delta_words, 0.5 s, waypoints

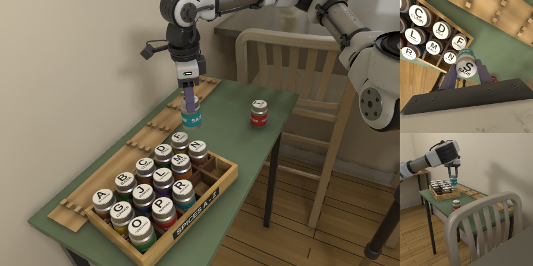R -52 399 631, 0 100 1, -13 -1 99, 43. Base. Camera 585, -4 62 78, 100 7 0

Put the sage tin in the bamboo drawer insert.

R right 22 down 15 near 146 cw 2 close 9 B500500500
